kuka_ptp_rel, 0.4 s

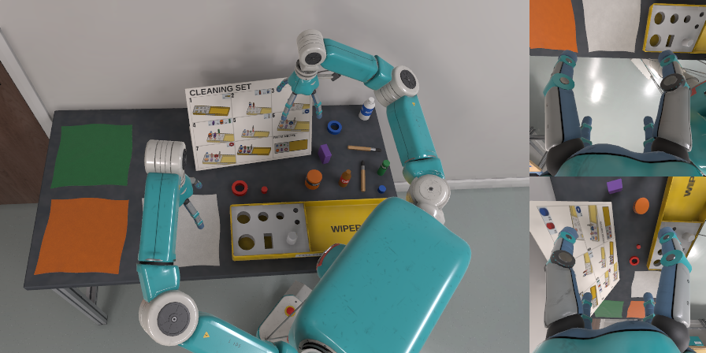R joints 87 63 -49 86 98 -116 -46, 490 -314 1152, 0 0 -100, -1 100 0, 126, tips 0 -73 123, 72 0 123, 0 72 123, -72 0 123. L joints 112 48 -71 72 -68 110 -37, 494 175 1220, 0 0 -100, 0 -100 0, 126, tips 0 73 123, 73 0 123, 0 -73 123, -73 0 123. Torso joints 442. Base. Camera 119 435 2167, 25 -42 -87, -78 -62 8

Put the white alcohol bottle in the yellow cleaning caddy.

R: PTP_REL {A1 0.23, A2 -0.74, A3 -0.37, A4 -1.05, A5 -0.44, A6 -0.03, A7 -0.41}
L: PTP_REL {A1 -0.26, A2 -0.27, A3 -0.18, A4 -0.99, A5 -0.29, A6 -0.01, A7 -0.87}
SET_base({forward 13.0, left 2.6, turn_left -2.41})
